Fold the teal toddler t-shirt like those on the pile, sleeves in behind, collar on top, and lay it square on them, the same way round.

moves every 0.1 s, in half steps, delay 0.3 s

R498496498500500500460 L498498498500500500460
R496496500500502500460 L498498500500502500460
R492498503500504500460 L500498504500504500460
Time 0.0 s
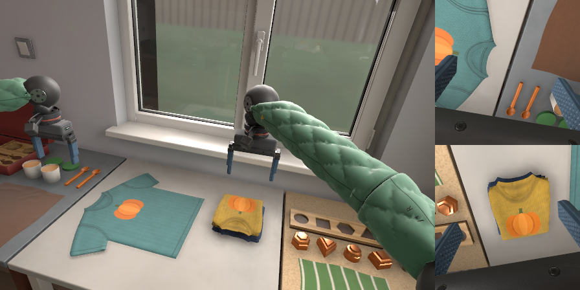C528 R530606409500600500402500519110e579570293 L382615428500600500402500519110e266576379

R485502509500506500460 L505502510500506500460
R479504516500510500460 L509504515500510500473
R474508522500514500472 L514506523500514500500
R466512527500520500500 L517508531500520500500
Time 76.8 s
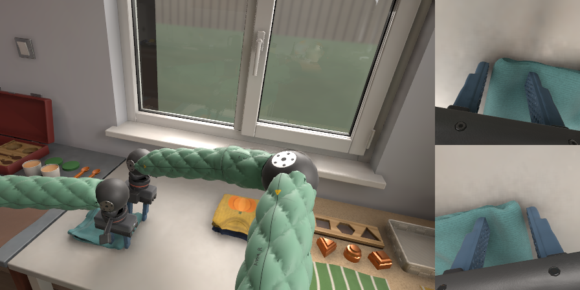C528 R440671428491599489598507481041e544577364 L434671398495599513402493519040e312619379

R502500498500500498497 L500498498500500498497
hold
R502500498500500500497 L502500498500500500497
hold
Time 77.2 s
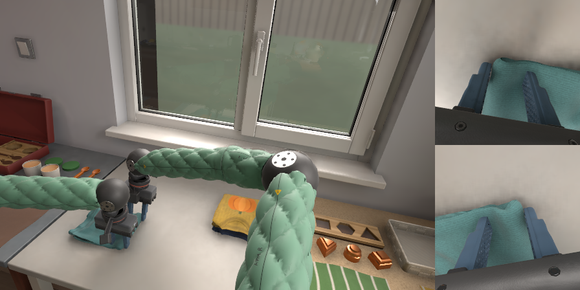C528 R440670428491599489598507480036e543577364 L434671398495599513402492519035e312619379

R504500496500500498497 L502500498500500500497
hold
R502500498500500500497 L502500498500500500497
hold
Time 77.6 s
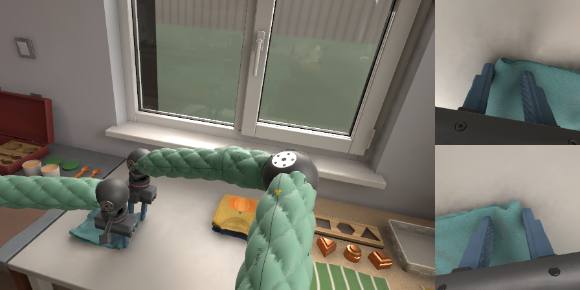C528 R440670428491599489598507480031e544577364 L434671398495599513402493519030e312619379

R502502498500500498497 L502500498500500500497
hold
R500500496500500500497 L502500498500500498497
L502500498
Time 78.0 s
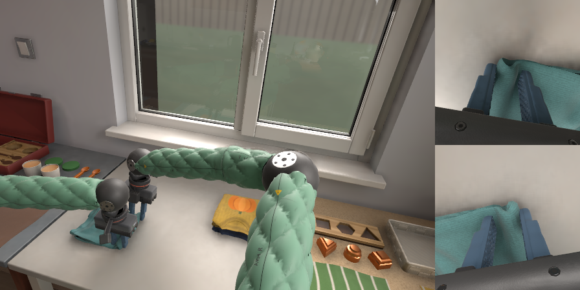C528 R440670428491599489598507480026e544577364 L434671398495599513402492519024e313619379

R502502496500500500497 L502500498500500500497
hold
R502500498500500498497 L502500498500500500497
hold
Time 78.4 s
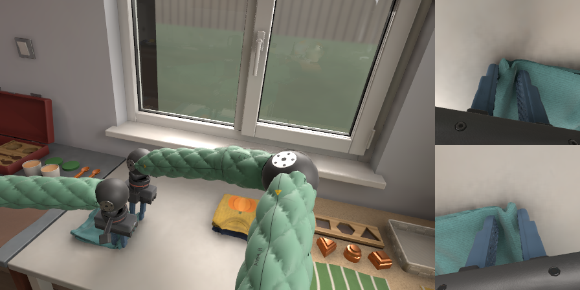C528 R440670428491599489598507480021e544577364 L434671398495599513402493519020e312619379

R502502496500500500497 L502500498500500498497
hold
R502502496500500500497 L502500498500500500497
hold
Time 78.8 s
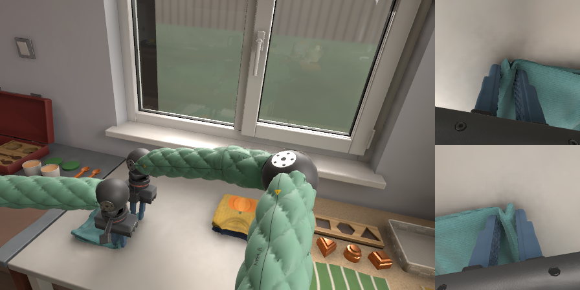C528 R440670428491599489598506480017e544577364 L434671398495599514402493519015e312619379

L500500498500500500497
hold
L502500498
R502502498500500498496 L502500498498500500497
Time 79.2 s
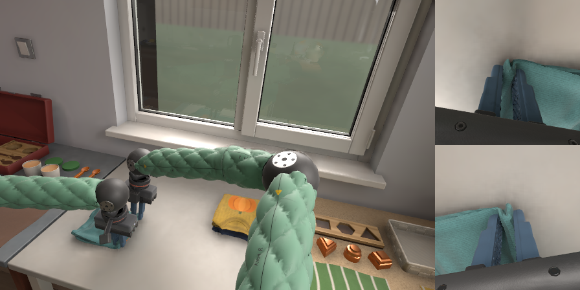C528 R440670428491599489598507480015e544577364 L434671398495599514402493519011e312619379

hold
R502502496500498500497 L502500498500500500500
hold
R502504496500500500497 L502500498500500500497
